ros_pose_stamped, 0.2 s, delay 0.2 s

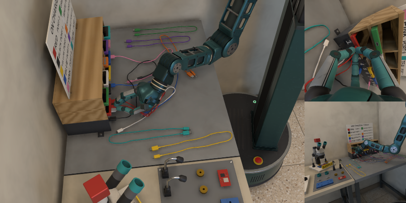R 528 361 99, 90 19 -40, 39 -75 53, 3, tips 0 -8 153, 8 5 153, -11 6 153. Base. Camera 245 1081 1058, 13 -61 -78, -99 -14 -6
pose: {position: {x: 0.5283, y: 0.3612, z: 0.0992}, orientation: {x: 0.767, y: 0.332, z: 0.538, w: 0.112}}
gripper: {position: 0.0031}
thumb: {thumb_x: 0.0000, thumb_y: -0.0082, thumb_z: 0.1534}
index: {index_x: 0.0079, index_y: 0.0046, index_z: 0.1532}
middle: {middle_x: -0.0106, middle_y: 0.0061, middle_z: 0.1527}
base: {forward: 0.0000, left: 0.0000, turn_left: 0.000}

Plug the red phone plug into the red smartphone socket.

pose: {position: {x: 0.5279, y: 0.3592, z: 0.0984}, orientation: {x: 0.765, y: 0.331, z: 0.541, w: 0.113}}
gripper: {position: 0.0272}
thumb: {thumb_x: 0.0000, thumb_y: -0.0238, thumb_z: 0.1513}
index: {index_x: 0.0170, index_y: 0.0096, index_z: 0.1520}
middle: {middle_x: -0.0195, middle_y: 0.0111, middle_z: 0.1525}
base: {forward: 0.0003, left: 0.0000, turn_left: -0.001}
